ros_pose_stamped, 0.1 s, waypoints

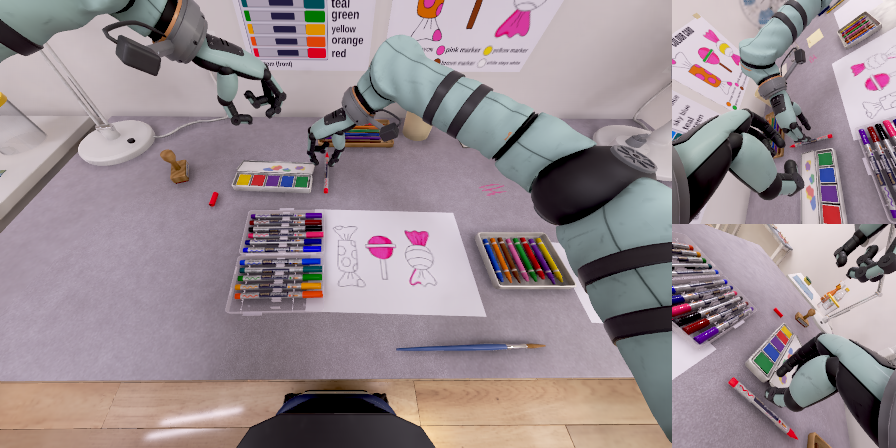R 663 33 62, 0 10 -99, 0 99 10, 9, tips 13 24 104, 13 54 105, 5 37 62. L 623 127 179, -1 -1 -100, -50 86 -1, 11, tips 14 -23 90, 14 -56 92, 6 -37 62. Base. Head 0 33. Camera 292 9 388, 55 -1 -84, 0 -100 1
right_pose: {position: {x: 0.6632, y: 0.0327, z: 0.0622}, orientation: {x: -0.001, y: -0.999, z: -0.052, w: 0.002}}
right_gripper: {position: 0.0091}
right_thumb: {thumb_x: 0.0127, thumb_y: 0.0240, thumb_z: 0.1042}
right_index: {index_x: 0.0126, index_y: 0.0545, index_z: 0.1053}
right_middle: {middle_x: 0.0050, middle_y: 0.0369, middle_z: 0.0621}
left_pose: {position: {x: 0.6229, y: 0.1270, z: 0.1790}, orientation: {x: 0.261, y: -0.965, z: 0.005, w: 0.005}}
left_gripper: {position: 0.0110}
left_thumb: {thumb_x: 0.0142, thumb_y: -0.0228, thumb_z: 0.0904}
left_index: {index_x: 0.0143, index_y: -0.0562, index_z: 0.0917}
left_middle: {middle_x: 0.0057, middle_y: -0.0366, middle_z: 0.0618}
base: {forward: 0.0000, left: 0.0000, turn_left: 0.000}
head: {pan: -0.001, tilt: 0.576}

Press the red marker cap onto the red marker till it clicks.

right_pose: {position: {x: 0.6611, y: 0.0275, z: 0.0639}, orientation: {x: -0.001, y: -0.998, z: -0.056, w: 0.003}}
right_gripper: {position: 0.0095}
right_thumb: {thumb_x: 0.0128, thumb_y: 0.0237, thumb_z: 0.1042}
right_index: {index_x: 0.0132, index_y: 0.0552, index_z: 0.1054}
right_middle: {middle_x: 0.0048, middle_y: 0.0369, middle_z: 0.0629}
left_pose: {position: {x: 0.6207, y: 0.1210, z: 0.1813}, orientation: {x: 0.260, y: -0.965, z: 0.003, w: 0.003}}
left_gripper: {position: 0.0113}
left_thumb: {thumb_x: 0.0143, thumb_y: -0.0230, thumb_z: 0.0904}
left_index: {index_x: 0.0146, index_y: -0.0565, index_z: 0.0916}
left_middle: {middle_x: 0.0057, middle_y: -0.0366, middle_z: 0.0619}
base: {forward: -0.0005, left: -0.0013, turn_left: 0.001}
head: {pan: 0.008, tilt: 0.579}
